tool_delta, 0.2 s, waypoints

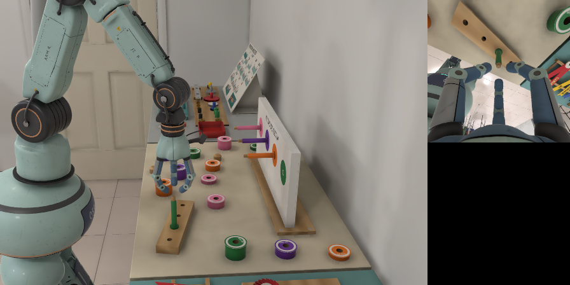R -101 577 1093, -1 100 0, 8 0 -100, 31, tips 0 -23 147, 20 12 147, -20 12 147. Base. Camera 729, 0 38 92, 100 -1 0

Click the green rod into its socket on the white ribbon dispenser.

R499500519500500500501t500500499i500500500m500500500 B500500500
